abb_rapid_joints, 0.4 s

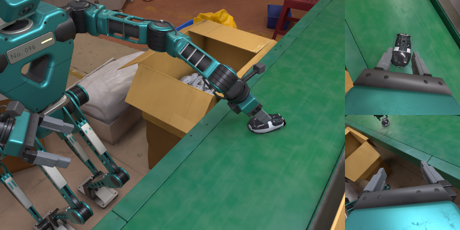R joints 26 48 -5 138 -107 77 10, 411 -157 890, 57 62 -54, 71 -70 -6, 94. L joints 87 18 -83 41 -138 82 80, 706 317 811, 40 55 -74, 81 -59 0, 52. Torso joints 7. Camera 918 -415 1434, -45 60 -66, 80 59 0
T_ROB_R: MoveAbsJ [25.8,48.3,-5.1,138.0,-107.0,77.1,10.2], vmax, fine, tool0;
T_ROB_R: g_MoveTo 94.0;
T_ROB_L: MoveAbsJ [86.6,17.7,-83.2,40.8,-138.1,82.1,79.5], vmax, fine, tool0;
T_ROB_L: g_MoveTo 52.3;
Set_torso [7.5];

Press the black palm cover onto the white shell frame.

T_ROB_L: MoveAbsJ [85.9,17.8,-83.5,40.9,-138.4,81.5,80.1], vmax, fine, tool0;
T_ROB_L: g_MoveTo 15.9;
